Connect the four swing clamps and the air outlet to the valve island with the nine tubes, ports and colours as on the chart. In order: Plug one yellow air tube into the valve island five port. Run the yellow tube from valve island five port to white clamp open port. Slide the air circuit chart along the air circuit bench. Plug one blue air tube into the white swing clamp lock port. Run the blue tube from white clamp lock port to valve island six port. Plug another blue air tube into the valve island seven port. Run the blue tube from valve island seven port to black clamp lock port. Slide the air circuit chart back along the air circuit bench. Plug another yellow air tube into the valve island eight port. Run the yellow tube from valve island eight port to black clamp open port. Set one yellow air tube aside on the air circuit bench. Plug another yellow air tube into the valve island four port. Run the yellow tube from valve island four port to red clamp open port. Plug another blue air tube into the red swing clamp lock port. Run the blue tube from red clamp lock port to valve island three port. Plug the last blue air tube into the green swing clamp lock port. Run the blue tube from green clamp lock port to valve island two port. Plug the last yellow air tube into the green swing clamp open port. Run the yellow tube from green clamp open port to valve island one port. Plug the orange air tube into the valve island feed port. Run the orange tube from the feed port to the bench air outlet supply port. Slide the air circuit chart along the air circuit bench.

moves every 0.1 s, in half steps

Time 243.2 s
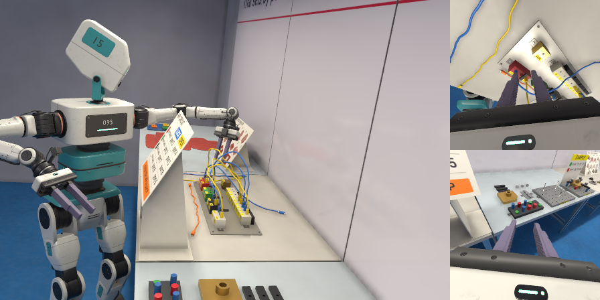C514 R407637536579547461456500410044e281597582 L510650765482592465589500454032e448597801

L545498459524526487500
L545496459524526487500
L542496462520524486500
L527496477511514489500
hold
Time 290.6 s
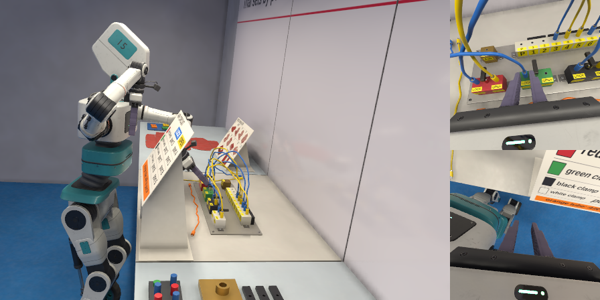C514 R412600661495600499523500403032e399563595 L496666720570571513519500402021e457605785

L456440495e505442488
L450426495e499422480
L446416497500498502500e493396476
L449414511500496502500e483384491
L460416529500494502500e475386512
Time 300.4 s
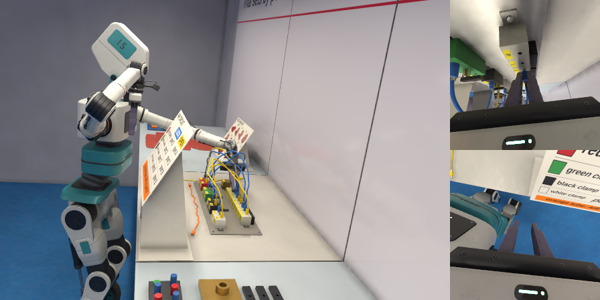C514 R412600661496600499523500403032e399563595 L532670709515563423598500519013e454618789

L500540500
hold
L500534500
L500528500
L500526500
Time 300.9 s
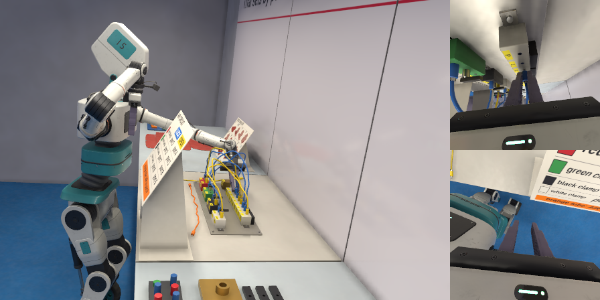C514 R412600661496600499523500403032e399563595 L532670709515562423598500519013e454618790

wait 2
L500522500
hold
L500532500
L500544500
L500548500
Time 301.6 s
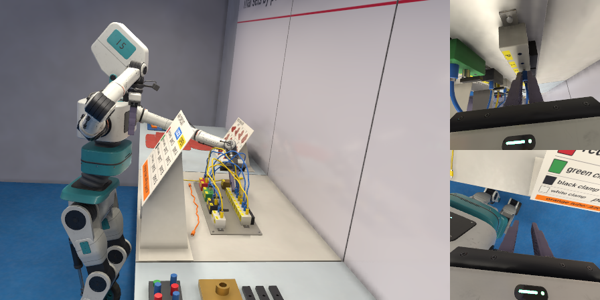C514 R411600661496600499523500403032e399563595 L532670709515561422598500519013e454619789

hold
L500536500
L500524502
L500518502
hold
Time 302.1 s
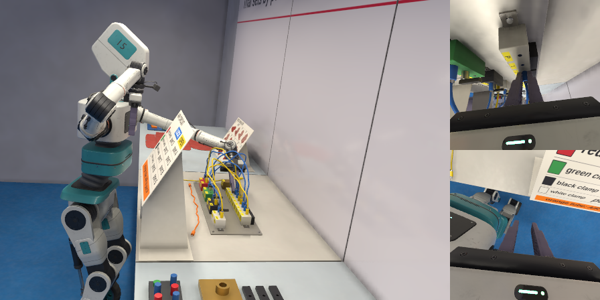C514 R412600661495600499523500403032e399563595 L533671708515563424598500519013e454618789

hold
L500498502
L500482500
L500474500
L500466500
L500470502
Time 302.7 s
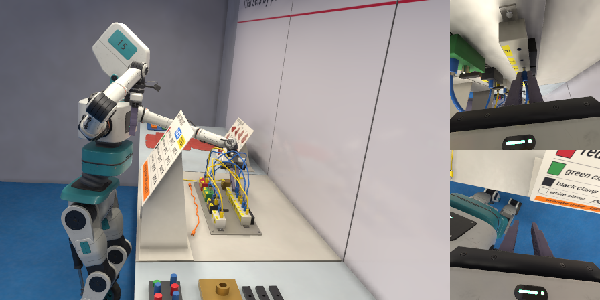C514 R413600661495600499523500403032e399563595 L533668708514565425598500519013e455616790

L500490502
hold
L500498498
hold
L500500500
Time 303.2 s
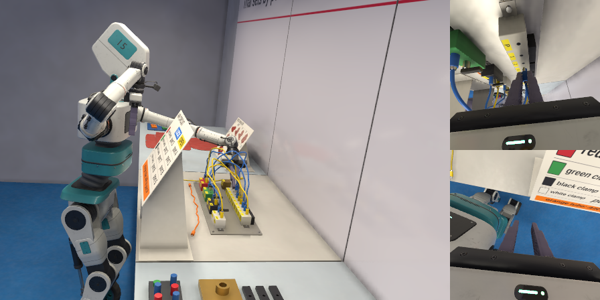C514 R412600661495600499523500403032e399563595 L533665708514564425598500519013e455615791

hold
L500508502
L498512502
L498512500
L500512500
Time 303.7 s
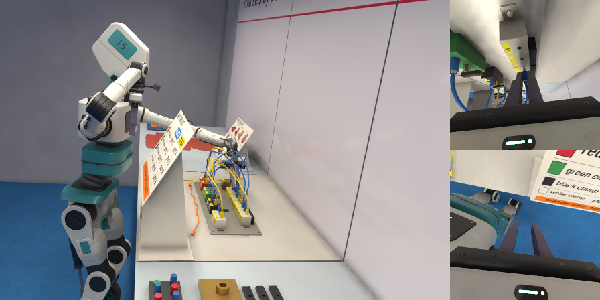C514 R412600661495600499523500403032e399563595 L532668709514564425598500519013e455616791

L500512500
L500512500
hold
hold
hold
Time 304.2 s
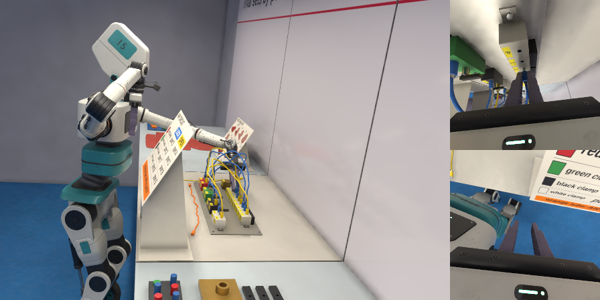C514 R412600661495600499523500403032e399563595 L533669708515564424598500519013e455617790

L500514502
L500524502
L500532502
L500536502
L500536502
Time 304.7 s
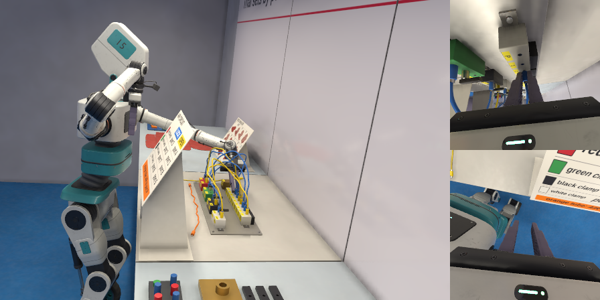C514 R412600661496600499523500403032e399563595 L532671708515562423598500519013e454619789

hold
L500522502
L500516504
L500514504
hold
hold
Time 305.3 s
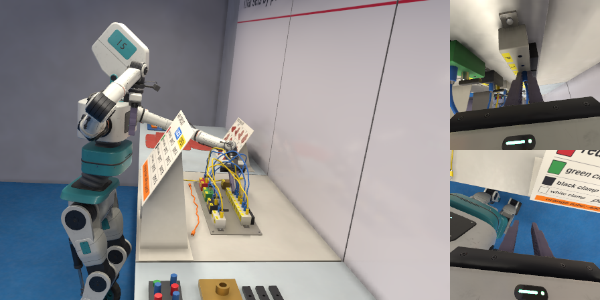C514 R412600661495600499523500403032e399563595 L533672708515563424598500519013e454619789

L500506502
L500498504
L500496504
L500496504502500500510
L500496504502500500508
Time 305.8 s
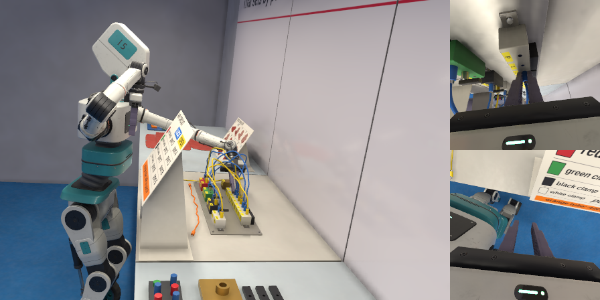C514 R412600661495600499523500403032e399563595 L533672708514564425598500519013e454618789

hold
hold
L500496502500500500500
hold
L498498500
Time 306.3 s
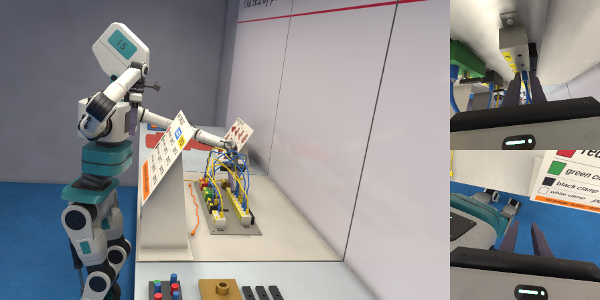C514 R412600661495600499523500403032e399563595 L532671709514564425598500519021e455618789

L497482514
L494464532
L489450547500502500500
L485444557500504500500
L482436567500508500500
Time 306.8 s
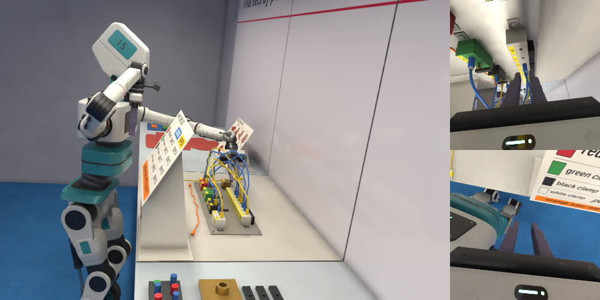C514 R412600661495600499523500403032e399563595 L530659720513565425599499517021e453614801

L477434578500510502500
L477430582500510502500
L477432582502510500500
L475430580502512500500
L475430580502512502500
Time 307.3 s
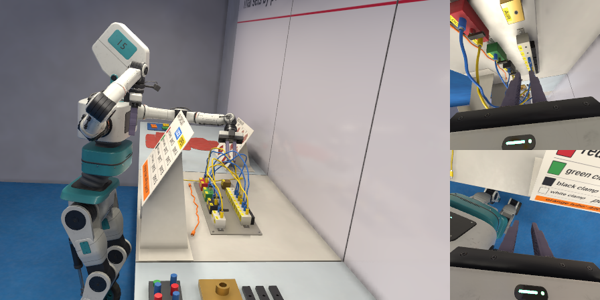C514 R412600661495600499523500403032e399563595 L524640742506566425600499508021e449605815

L477432582502510502500
L475432580500510502500
L467430574500516500500
L454430563502522500500
L436442532504528502500
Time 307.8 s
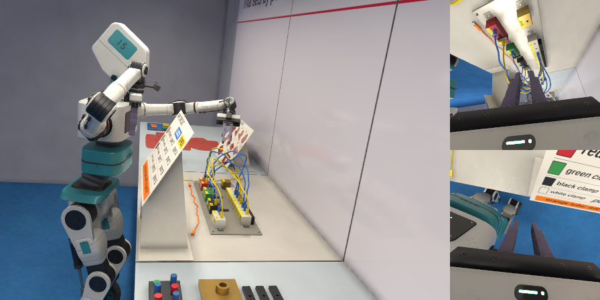C514 R412600661495600499523500403032e399563595 L514622762496567426600499494021e445596822

L422456499506534502511
L416476469504538500500
L415490453504540500500e498494500
L413508455504540500500e498500502
L410518464504538500500
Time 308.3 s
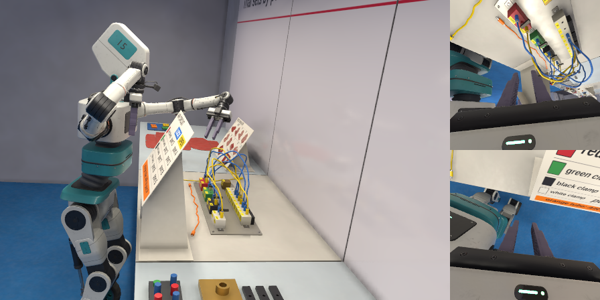C514 R412600661495600499523500403032e399563595 L491618753471570435591499459032e444593824

L406534478504538500500
L405548492504536498500
L410560508504534498500
L413568519506532498500
L415572525506532498500
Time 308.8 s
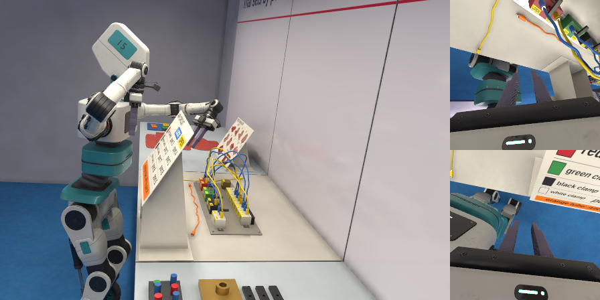C514 R412600661495600499523500403032e399563595 L466633754455574450574500433032e439599830

L416572527504532498500
L418572529504532496500
L420570529504532496500
L423564525504530498500
L427558523502530498500
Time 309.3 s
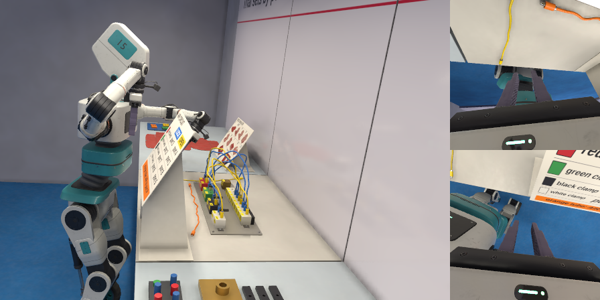C514 R412600661495600499523500403032e399563595 L446650761446577466554500416032e430606838

L431556520502532496500
L431556520504532496500
L431554520504532496500
L431554520502532496500
L431554520502534496500
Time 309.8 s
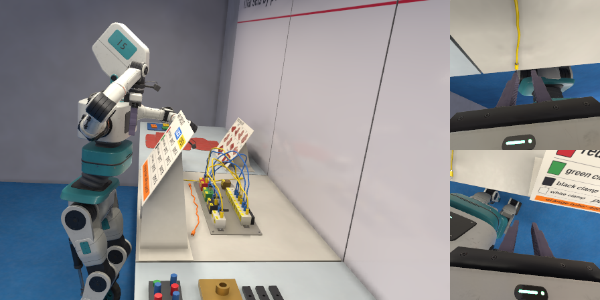C514 R412600661495600499523500403032e399563595 L425667767442580486523500403032e426611841

L433552520500534494500e490510505
L443544516500528496500
L457532513500520496500
L476518505500510498500
L492506502500504500500
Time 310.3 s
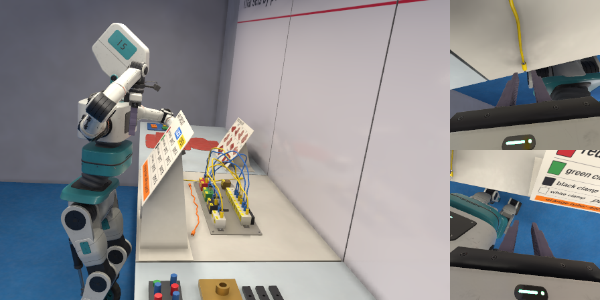C514 R412600661495600499523500403032e399563595 L414676770443582498504500400032e424613842

hold
hold
L498520500
L494538498
L494542498500502500500
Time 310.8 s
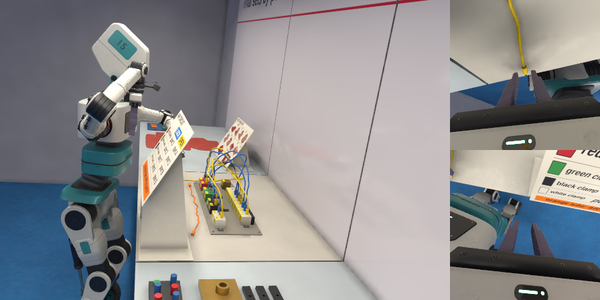C514 R412600661495600499523500403032e399563595 L413681770442582498503500400032e424615841

L498534498
L498522500
L500510500
hold
hold
L502502500500500500468
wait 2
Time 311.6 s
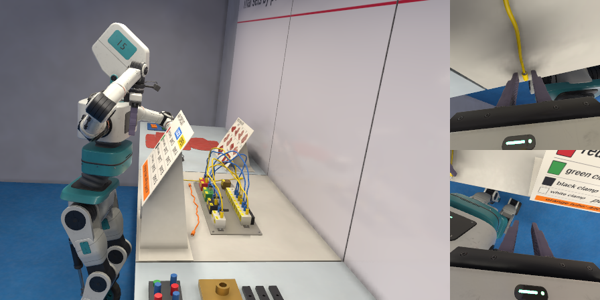C514 R412600661495600499523500403032e399563595 L412685770442582499502500400032e424617840

hold
hold
hold
hold
hold
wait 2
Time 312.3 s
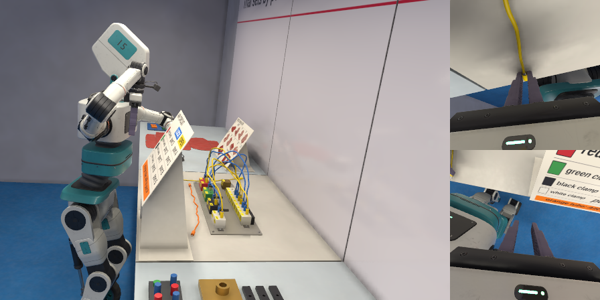C514 R412600661495600499523500403032e399563595 L413685770442582499502500400012e424617840

L502476498500498498500
L508446494502498494500
L519424487501500486500
L533414476501500480500
L550418465500498474500
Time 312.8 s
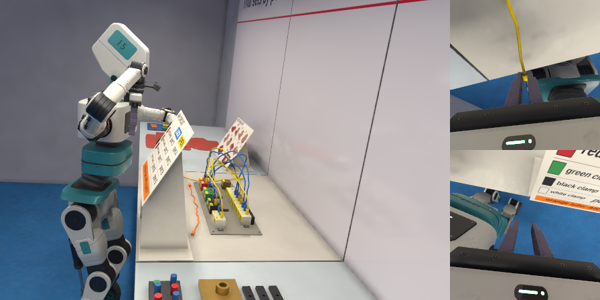C514 R412600661495600499523500403032e399563595 L418668766454589498503500400012e427611840

L563428454502496470500
L575448447502496468500e557462452
L584466441502498464500
L588476438502498462500
L588478438502498462500
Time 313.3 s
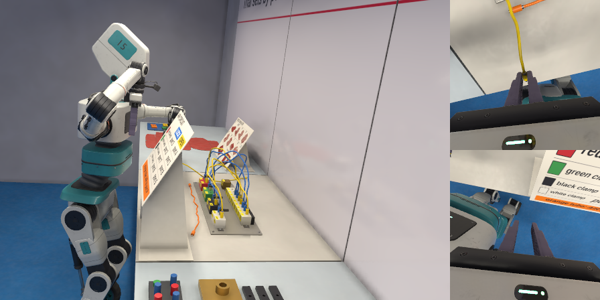C514 R412600661495600499523500403032e399563595 L440656751485599499506500400012e441603827

L586482441502496462500
L585486443502496462500
L585490443502496462500
L585494443502496460500
L583498443504496460500
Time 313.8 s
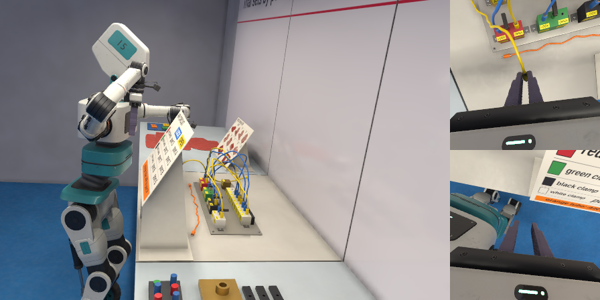C514 R412600661495600499523500403032e399563595 L463653735520598502510500400012e452597810

L581500443504496462500
L579504445504496462500
L579506447504496460500
L579504447504496460500
L577502445504496462500
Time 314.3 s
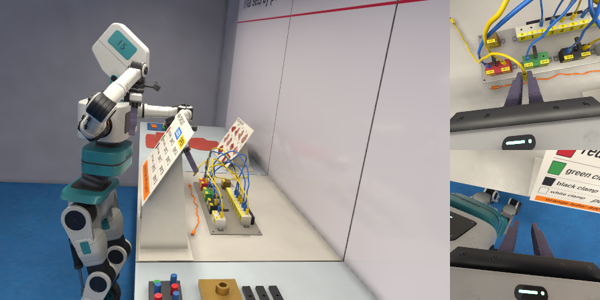C514 R412600661495600499523500403032e399563595 L484654720552585508515500401012e457596791

L573504449506496462500
L567506454506496462500
L560506460506498462500
L552510467506498464500e498504442
L539524476506498472500e497502450
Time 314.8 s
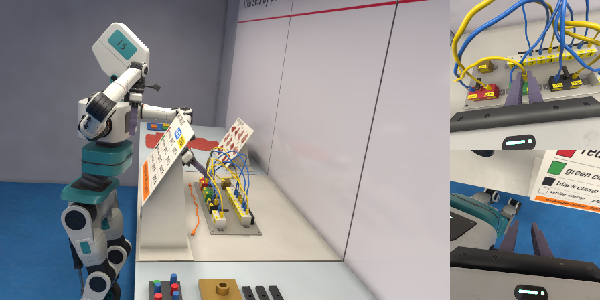C514 R412600661495600499523500403032e399563595 L500656708577562514519500402012e458597773

L525536484505500482500e495500456
L512548493501500490500e498508474
L504546500e497518486
L498530500e500516500
hold
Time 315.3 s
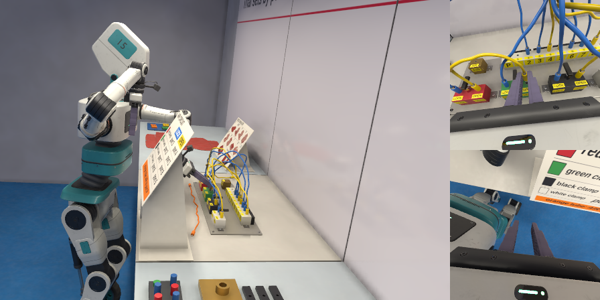C514 R412601661495600499523500403032e399563594 L502666707581557515519500402012e457599766

hold
hold
hold
L500502500
hold
hold
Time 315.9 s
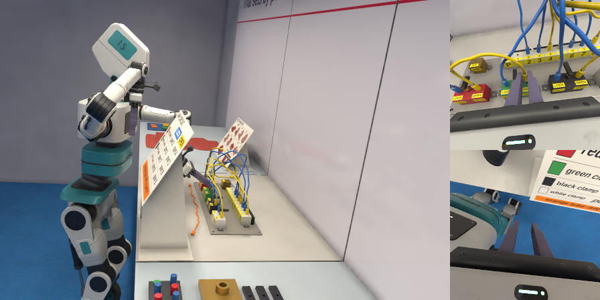C514 R412600661495600499523500403032e399564595 L502665707581557515519500402012e457600766

L500504500
L502508498
L502510498
L500510500
L500510500
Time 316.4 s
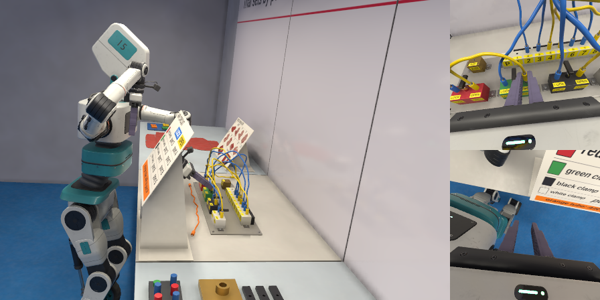C514 R412600661495600499523500403032e399564595 L502667707581557515519500402012e457601766

L500510500
L500510500
hold
hold
L500516498
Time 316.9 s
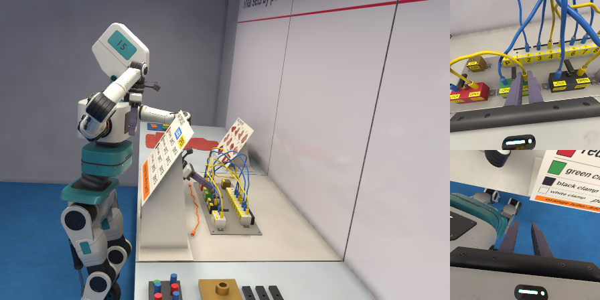C514 R412600661495600499523500403032e399564595 L502668707581557515519500402012e457602766

L500526498
L500532500
L502538500
L502532500
hold
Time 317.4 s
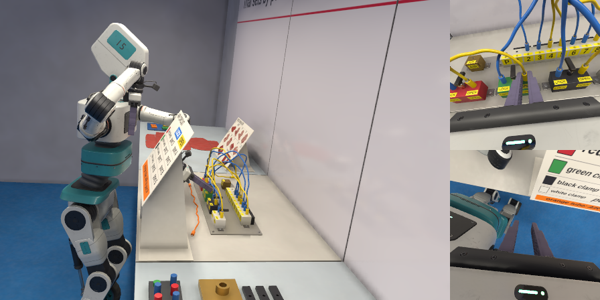C514 R412600661496600499523500403032e399564595 L502670707583554516519499402012e456604764

L500526500
L500518500
hold
hold
hold
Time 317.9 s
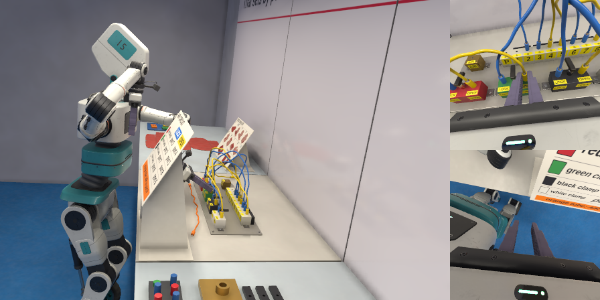C514 R412600661495600499523500403032e399564595 L502670707582555516519499402012e456604765

L500506500
L500498500
L500496500
L500496500500500502510
L500496500500500500509
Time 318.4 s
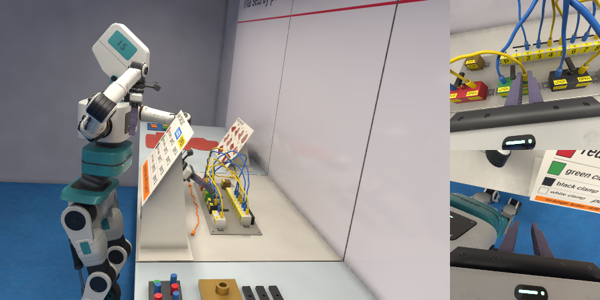C514 R412600661495600499523500403032e399564595 L503670707581557515519500402012e457603766

hold
hold
L496498500
L484482497
L468464494e499466488
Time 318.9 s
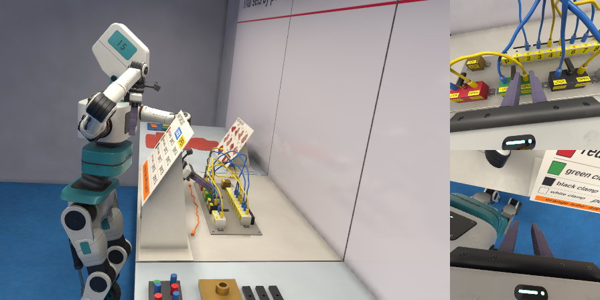C514 R412600661495600499523500403032e399564595 L501668707581557515519500402021e457602766

L455450491e497444484
L449442489e495448480
L441434490e491438479
L435426492500500502500e485418477
L438418510500500506500e480398497
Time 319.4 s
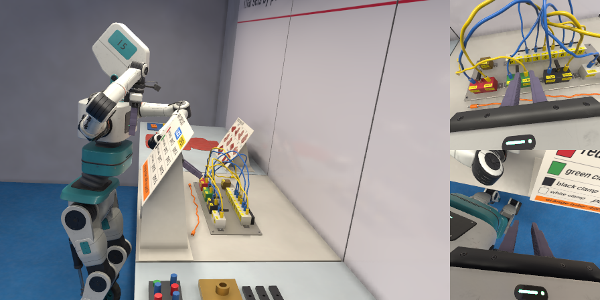C514 R413600661495600499523500403032e399563595 L488654704581557514518499402021e454584761

L448420535499500512505e476390528
L472434562497500518500e485414575
L491448583497500522500e493448615
L506458596495500522500e490472635
L514466599495498520511e482484637
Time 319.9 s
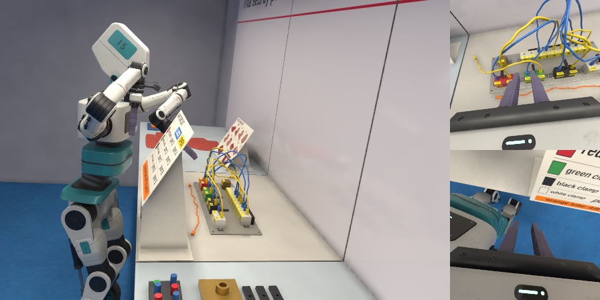C514 R412600661495600499523500403032e399563595 L480634721571569512517500401026e451565783

L522478603497494516500
L528490602499490512500
L536506602500484504500
L544518599502480498500
L550530595504476494500e487522549
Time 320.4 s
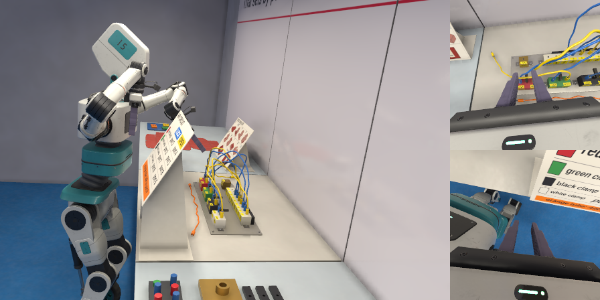C514 R412600661495600499523500403032e399563595 L489633749564575518527499404032e445568811

L552536593505474490500e492522535
L554540589505474488500e496528528
L554542589505476488500e497532524
L553546585505478490500e499532520
L553548579505482492500e499532518
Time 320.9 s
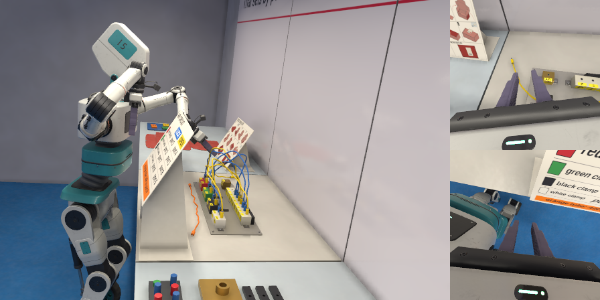C514 R412600661495600499523500403032e399563595 L503644773564568535548500412032e443576819

L550548569504486494500e499532516
L548548563504490496500e499528514
L546550557502492496500
L545552553
L545554549500496498500
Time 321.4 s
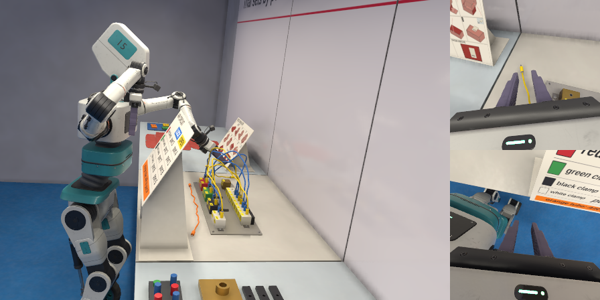C514 R412600661495600499523500403032e399563595 L517658791563564543557500418032e443584823

L547554547
L547554547
L545554547500500500500
L539548540e506524496
L532538530e507516492
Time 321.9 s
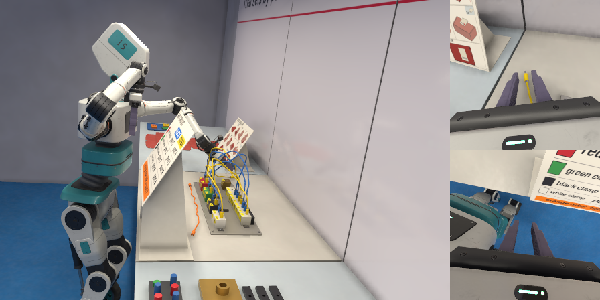C514 R412600661495600499523500403032e399563595 L529673804562564545558500419032e444593823

L519522515
hold
hold
hold
hold
hold
